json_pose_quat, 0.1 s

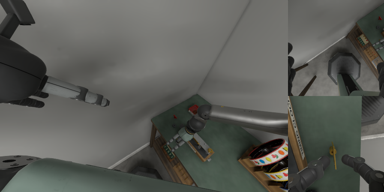R 384 -200 53, -10 12 -99, -61 77 16, 17, tips 0 -18 145, 23 97 134, 0 16 147, -23 100 131. L 243 195 594, 42 0 -91, 0 -100 0, 126, tips 0 76 145, 23 -74 147, 0 -74 147, -23 -74 147. Base. Camera 131 12 752, 66 10 -74, 15 -99 0
{"right": {"position": [0.384, -0.200, 0.053], "rotation": [0.027, 0.328, -0.941, -0.074], "gripper": 0.017, "thumb": [0.000, -0.018, 0.145], "index": [0.023, 0.097, 0.134], "middle": [0.000, 0.016, 0.147], "ring": [-0.023, 0.100, 0.131]}, "left": {"position": [0.243, 0.195, 0.594], "rotation": [0.001, -0.977, -0.002, -0.215], "gripper": 0.126, "thumb": [0.000, 0.076, 0.145], "index": [0.023, -0.074, 0.147], "middle": [0.000, -0.074, 0.147], "ring": [-0.023, -0.074, 0.147]}, "base": [0.000, 0.000, 0.000]}

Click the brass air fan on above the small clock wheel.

{"right": {"position": [0.385, -0.200, 0.040], "rotation": [0.027, 0.328, -0.941, -0.073], "gripper": 0.011, "thumb": [0.000, -0.014, 0.145], "index": [0.023, 0.102, 0.129], "middle": [0.000, 0.012, 0.147], "ring": [-0.023, 0.102, 0.129]}, "left": {"position": [0.243, 0.194, 0.593]}}
